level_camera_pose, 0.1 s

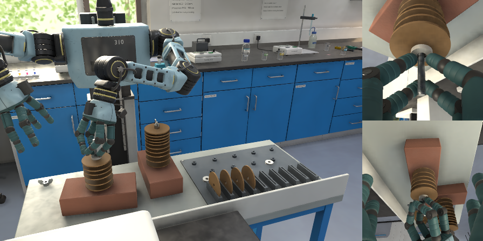R -363 311 653, 37 93 5, -14 0 99, 112, tips 19 -66 131, 19 66 131, -19 66 131, -19 -66 131. L -234 370 663, -23 89 -39, 83 -3 -56, 9, tips 19 11 130, 19 -14 130, -19 -6 128, -19 6 128. Base. Camera 534, 0 39 92, 100 0 0
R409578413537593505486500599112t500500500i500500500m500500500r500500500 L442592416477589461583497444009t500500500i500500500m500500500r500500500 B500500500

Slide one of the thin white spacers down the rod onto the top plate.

L441593416477589461583497444000t500492497i500512495m500505497r500495497
